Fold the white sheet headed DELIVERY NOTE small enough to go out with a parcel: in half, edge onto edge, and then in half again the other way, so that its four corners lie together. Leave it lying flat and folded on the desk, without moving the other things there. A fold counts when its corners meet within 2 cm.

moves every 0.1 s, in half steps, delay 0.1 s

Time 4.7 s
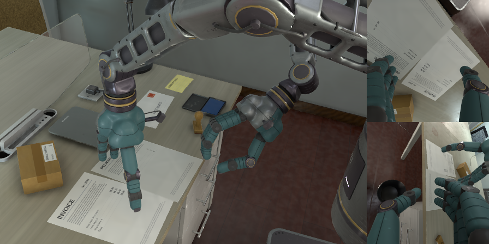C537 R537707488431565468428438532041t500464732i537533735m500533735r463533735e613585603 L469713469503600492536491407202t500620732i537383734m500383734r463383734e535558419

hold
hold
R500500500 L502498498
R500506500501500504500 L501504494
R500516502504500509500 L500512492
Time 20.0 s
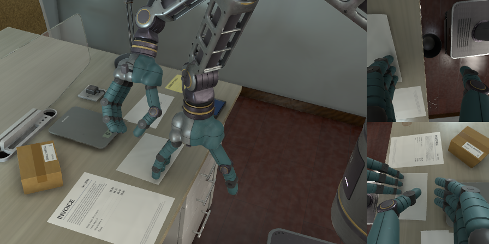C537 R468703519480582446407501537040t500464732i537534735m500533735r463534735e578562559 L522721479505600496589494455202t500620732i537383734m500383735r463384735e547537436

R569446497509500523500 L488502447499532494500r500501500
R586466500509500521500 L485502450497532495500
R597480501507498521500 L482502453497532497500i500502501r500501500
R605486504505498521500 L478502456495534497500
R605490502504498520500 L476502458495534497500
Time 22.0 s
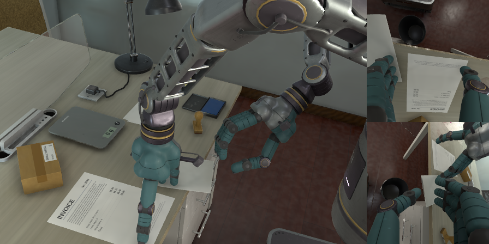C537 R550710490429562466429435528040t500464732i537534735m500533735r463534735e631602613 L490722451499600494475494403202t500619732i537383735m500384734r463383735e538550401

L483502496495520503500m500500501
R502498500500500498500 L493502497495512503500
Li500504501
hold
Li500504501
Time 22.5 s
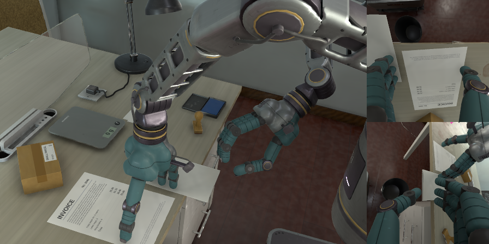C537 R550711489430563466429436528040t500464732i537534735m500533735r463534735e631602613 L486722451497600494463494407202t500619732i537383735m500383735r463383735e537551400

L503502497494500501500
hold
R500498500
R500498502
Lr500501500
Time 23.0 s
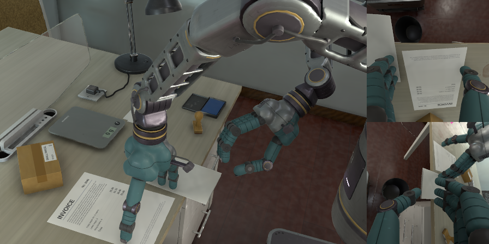C537 R550711489430563466429436528040t500464732i537534735m500533735r463534735e631602613 L486722451498600494464494407202t500619732i537384735m500383735r463383735e537551400

R502498500 Li500502501
Lm500501500
hold
R500500498500500502500
R498508498503500505500 Li500502501
R495518497505500511500 Lm500501500
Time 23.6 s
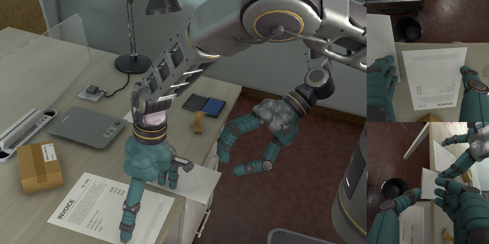C537 R550712489429562466430434528040t500464732i537534735m500533735r463534735e631604613 L486722451498600494464494407202t500619732i537384735m500383735r463383734e537551400

R492532493509502521500 Li500501500
R490544492510504528500e530636487
R490550490511504530500e536644478
R486550491511504530500e533630472 Li500501501
R479544490510504527500e521606467
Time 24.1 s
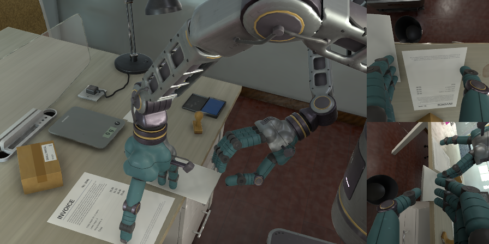C537 R546723487415546473448417522040t500464732i537534735m500533735r463534735e638635609 L486722451498600494464494407202t500619732i537384734m500383734r463383734e537551400

R471538490509502521500e507580468 Lm500501501
R461522490506502511500 Lm500500501r500500501
R460510494
R466500495500500500500
R479498496t500503500i500497500m500496500r500496500
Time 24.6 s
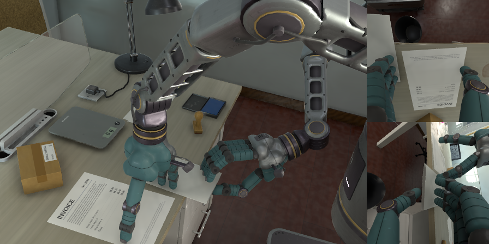C537 R536729485411538476458411519040t500464732i537534735m500533735r463534735e636646603 L486722450498600494464494407202t500619732i537383735m500383735r463383735e537551400

R492494500t500505500i500495500m500494500r500495500 Lm500501500r500501500
R500488500i500495500r500495500
R504488499t500505500i500495500m500494500r500495500
R505488497t500505500i500495500m500494500r500495500
R503488497t500505500i500495500m500494500r500495500 Li500501500
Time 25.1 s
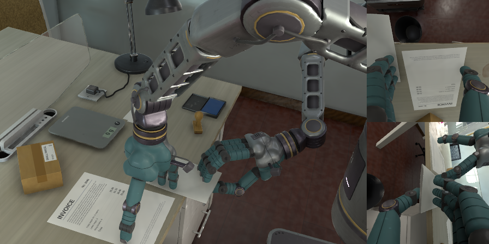C537 R535727485411538476457412519026t500470732i537527735m500525735r463527735e634645603 L486722451498600494464494407202t500619732i537383735m500383735r463383735e537551400

R504488499t500505500i500495500m500494500r500495500
R504488499t500505500i500495500m500494500r500495500
R505488497t500505500i500495500m500494500r500495500 Lr500501500
R503488497t500505500i500495500m500494500r500495500
R504488499t500505500i500495500m500494500r500495500
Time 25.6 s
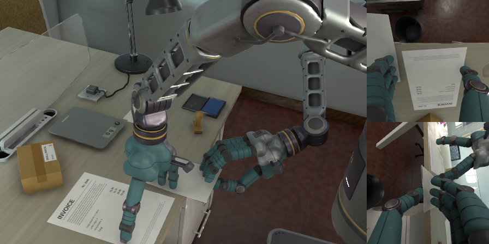C537 R536725485411538476457412519010t500477732i537520735m500516735r463520735e634643603 L486722451498600494464494407202t500619732i537383734m500383735r463383734e537551400

R504492499t500505500i500495500m500494500r500495500
Rt500505500i500495500m500494500r500495500
R503500497t500505500i500495500m500494499r500495500
R503502497t500505500i500495500m500494499r500495500
R504500499t500505500i500495500r500494500
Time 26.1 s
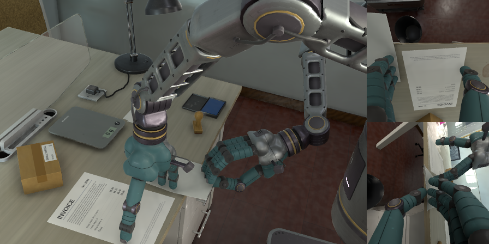C537 R537724484411538476457412519000t500483732i537513735m500510735r463513735e634644603 L486722451498600494464494407202t500619732i537383734m500383735r463383734e537551400

Rt500502500i500495500m500498499r500494500 Lm500501500
R502498500t500501500i500495500r500494500
Rt500503499i500499500m500496499r500499500
Rt500505498i500499499m500494498r500499499 Lr500502501
Rt500506498r500499499
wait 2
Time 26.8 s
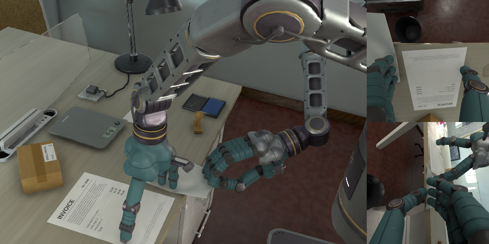C537 R537725484411538476457412519000t500484733i537507734m500511736r463508735e634644603 L486722451498600494464494407202t500619732i537384735m500383734r463383734e537551400

L500488500
L490474502r500502501
L466470514497502505500i500499500r500501500
L442474523499504506500m500499500r500499500
L426484526502504508500
L422492525502504508500e484540512
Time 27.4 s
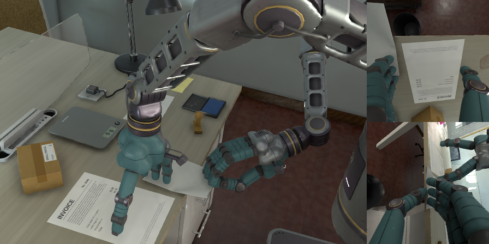C537 R537725484411538476457412519000t500484733i537507734m500511736r463507735e634644603 L477717454495600493462492408202t500619732i537383735m500383734r463384735e537552403

L439504520502504508500
R502494500500500498500 L460516513m500501500
R498486502498500492500 L483524506
R493474504495500487500e485456514 L496522501501500506500
R485460505489500478500 L502514500
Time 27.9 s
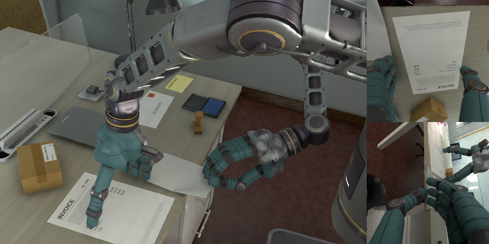C537 R536723485412541475454413520000t500484733i537507734m500511736r463507735e632639605 L464720458492599494460491409202t500619732i537383735m500384734r463383735e534560405

R480452511487500470500 L503506497501500504500i500501500
R475452509486498464500
R475460509484498465500
R475466509484500465500 Li500502501
R474470512486500464500e459360491
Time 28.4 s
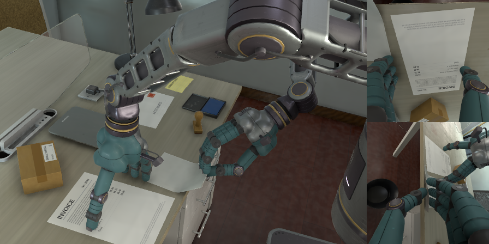C537 R531714487427561469431434530000t500484733i537508734m500511736r463507734e621604608 L464721458492600496460493409202t500619732i537382734m500384734r463383735e533561404

R474472512486498464500e460356478
R472476512484498465500 Li500503502
R470480515484498465500
R468482515486498466500
R470486515490500472500e442378421
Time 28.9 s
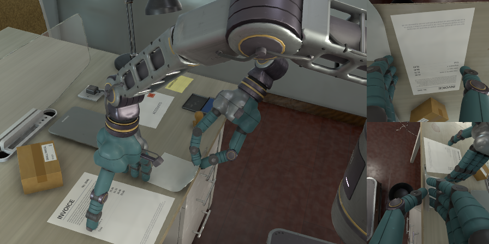C537 R524709490450576458414465538000t500484733i537508734m500511736r463507734e610568597 L464721458491600497460493409202t500619732i537382734m500384734r463383735e534561404

R474490512493500477500e440400413
R478494511493500479500
R476496511495500479500 Li500504501
R474498514495500479500
R472498514495500479500e438454393
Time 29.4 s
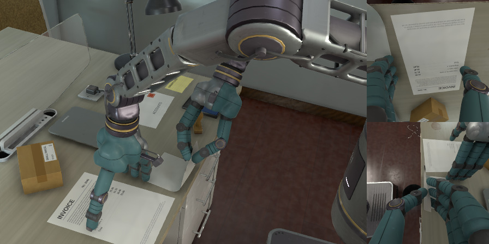C537 R518707492467580450409488540000t500484733i537508734m500511736r463507734e595546574 L465721458491600497460494409202t500619732i537383735m500384734r463383735e534561404

R470504515495500477500e441482407
R467510517492500471500e436508412
R460516521488500466500e431536417
R456520522488500464500e429566429
R457528520488500466500
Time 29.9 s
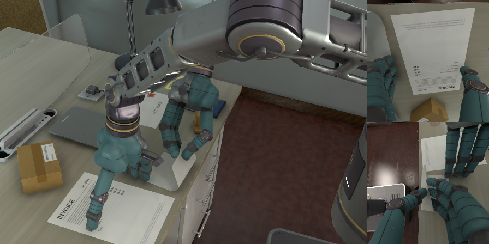C537 R508709497489579440410517539000t500484733i537508734m500511736r463507734e579550553 L465721458491600497460494409202t500619732i537382734m500384734r463383735e534560404

R457532520489500468500
R460534521490500472500 Li500505502
R469530517491502479500
R480524511495502487500
R493514506497502495500
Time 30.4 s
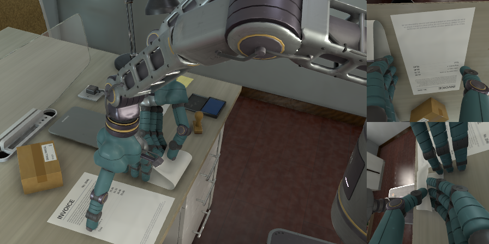C537 R498716501512573432418546535000t500484733i537508734m500511736r463507734e568577546 L464721458491600497460494409202t500619732i537382734m500384734r463383735e534560404

hold
Li500506503
hold
R502498502502502502500
hold
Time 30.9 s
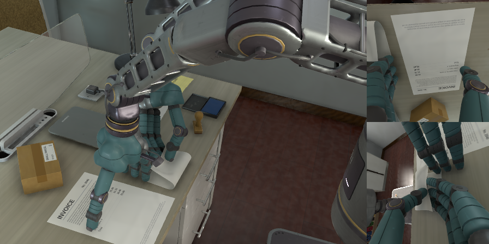C537 R498717502512572431419547535000t500484733i537508734m500511736r463507734e568578546 L465721458491600497460494408202t500619732i537383735m500384734r463383735e534560404

R502498500
R498500502
R493502506
R492506508
R493510506 Li500506501
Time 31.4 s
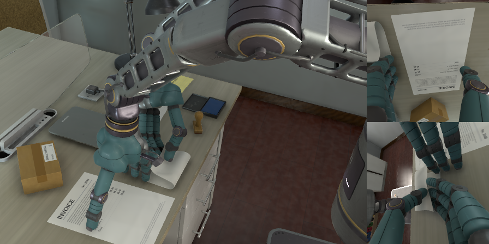C537 R496718502512572432419547536000t500484733i537508734m500511736r463507734e568580546 L465721458492600497460494409202t500619732i537383735m500384734r463383735e534560404

R497510503
R500510502
L504490499i500505502
R504506501 L503476497495498503500
L504464481497488503500i500503501
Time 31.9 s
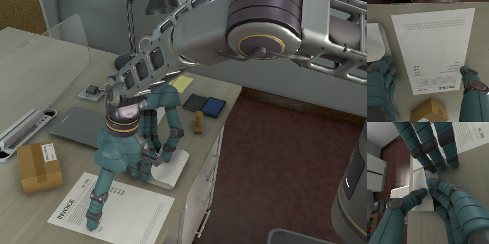C537 R495720503512572432419547536000t500484733i537508734m500511736r463501732e567582546 L465720458491600496461493408202t500619732i537387735m500384734r463383735e534559404

L508458459498476500500i500497499
L517464439500468500500i500496499
L531472436502466498500i500496499
L551480444502464498500
L568484456503464497500i500499500
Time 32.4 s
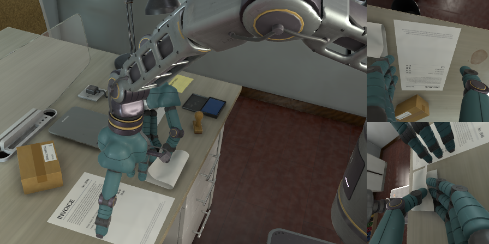C537 R495720503512572432419547536000t500484733i537508734m500511736r463500731e567582546 L469712445491599494485493401202t500619732i537384735m500384734r463383735e539546398

L581488468503464497500
L585490469503466495500
L588492471505466495500e518470480
R506504501 L586494471505464495500
L584496482507464494500
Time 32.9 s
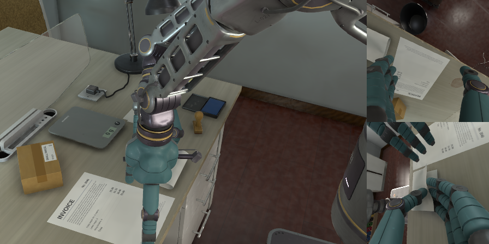C537 R495720503512572432419547536000t500484733i537508734m500511736r463500731e567583546 L491710436493600497520499402202t500619732i537383735m500384734r463383735e547532394

L580498499507466496500
L572502521508468498500
L566506539510468500500
L557510545509470502500
L551510544509474502500e503492569
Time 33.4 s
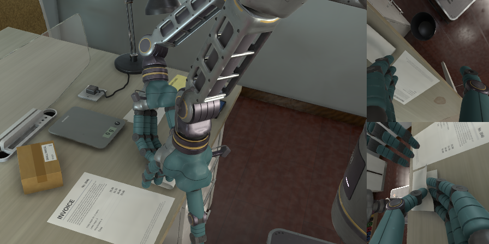C537 R495720503512572432419547536000t500484733i537508734m500511736r463500731e567582546 L510711440492600505551508414202t500619732i537383735m500384734r463383735e552523404

L547508545507476503500e506494574
L541508538506480501500e509496588
L536506535506482501500e514496603
L534506534505482503500e517500605
L538508535505482503500e524506618
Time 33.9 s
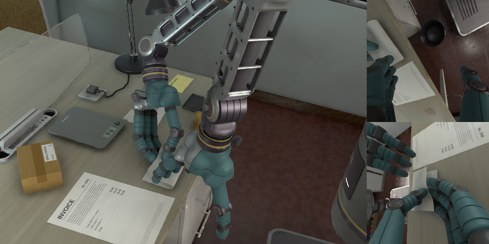C537 R495720503512572432419547536000t500484733i537508734m500511736r463500731e567582546 L521714451487599511568517428202t500619732i537383735m500384734r463383735e557520431

L538508545505480505500e531512624
L540510553505480505500e534518619
L542514562504478507500e539526622
L545518576504476509500e553534638
L547522582505474511500e569542647
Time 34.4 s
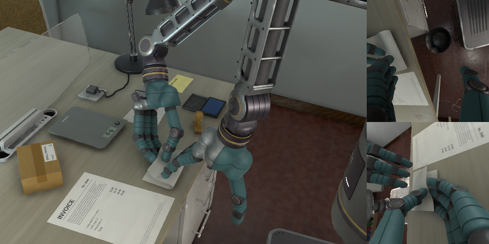C537 R495720503512572432419547536000t500484733i537508734m500511736r463500731e567582546 L530718465479597514580525445202t500619732i537383735m500384734r463383735e568524464

L547522586506476511500e577546639
L540516571504480509500e571540609
L527510549504488507500e550528571
L516506525503494503500
hold
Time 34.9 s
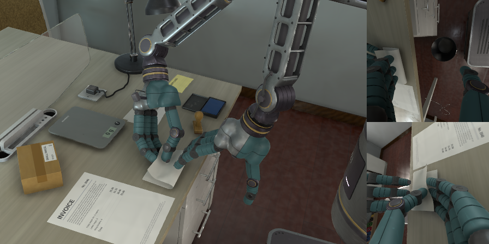C537 R495720503512572432419547536000t500484733i537508734m500511736r463500731e567583546 L539722483468594513586534463202t500619732i537383735m500384734r463383735e585533490

hold
hold
L502498500
hold
hold
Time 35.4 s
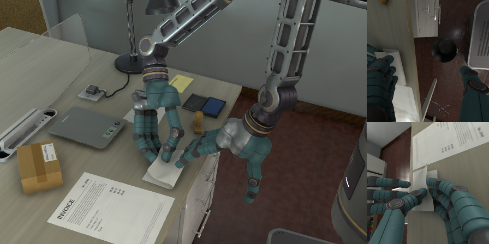C537 R495720503512572432419547536000t500484733i537508734m500511736r463500731e567582546 L540723483469594513586534463202t500619732i537383735m500384734r463383735e585532490

L502498502
hold
hold
hold
L496506501
L494516501500502500500
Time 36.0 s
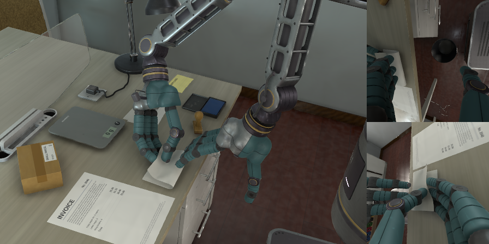C537 R495720503512572432419547536000t500484733i537508734m500511736r463500731e567582546 L539723484469594514586534463202t500619732i537383735m500384734r463383735e585533490

L494526499
L498530498
L502532498
L502532500
L502528498
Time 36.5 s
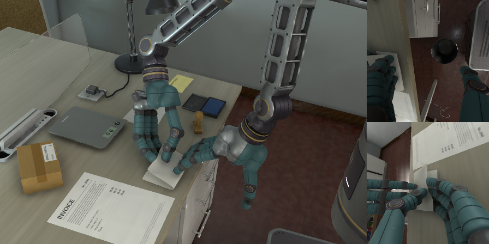C537 R495720503512572432419547536000t500484733i537508734m500511736r463500731e567582546 L538732484469594514586534462202t500619732i537383735m500384734r463382735e581542493

R506502499t500505498r500507503 L503522497r500501500
R506494499t500500498i500505500m500499498r500512503 Li500501500
R504486499t500492499i500514501m500509499r500517503
R500482500t500486499i500518500m500515498r500523502 Li500503501m500502502r500504501
R496482501501500504500t500486500i500516500m500516499 L503504497i500504501m500503502r500505501
